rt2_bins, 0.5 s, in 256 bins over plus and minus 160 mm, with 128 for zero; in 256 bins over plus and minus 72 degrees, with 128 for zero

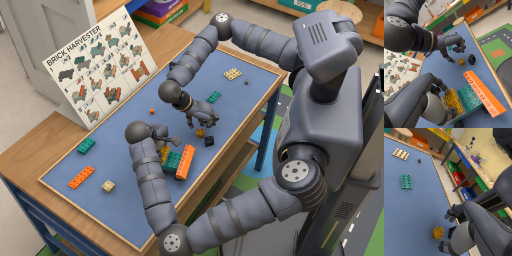R 395 -120 811, 0 -1 -100, -91 -42 1, 49, tips 15 15 124, 24 79 125, 6 79 125, -10 40 67, -21 39 60. L 484 50 846, -4 1 -100, 0 100 1, 20, tips 16 -25 124, 15 -75 126, 7 -45 63, -10 -43 56, -22 -41 51. Base. Camera 191 772 1859, 17 -63 -76, -97 -25 0

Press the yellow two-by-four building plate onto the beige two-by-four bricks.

0 128 128 128 128 128 128 124 128 128 128 128 128 128 128 128 128 128 128 128 128 128 128 130 128 117 128 128 128 242 128 128 128 128 128 128 128 128 128 128 128 128 128 128 128 128 128 128
